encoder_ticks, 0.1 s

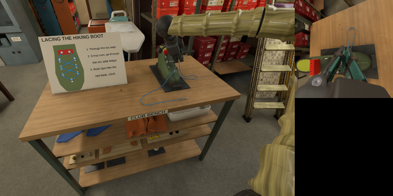R joints 136 52 48 104 -99 -93 163, 763 -463 148, 23 -54 -81, -79 38 -48, 5. Torso joints 411. Camera 130 -31 470, 72 -28 -63, -36 -93 0
3597,2645,2598,3230,917,986,3903,5,411

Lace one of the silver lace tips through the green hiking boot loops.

3592,2639,2598,3225,917,990,3904,0,411
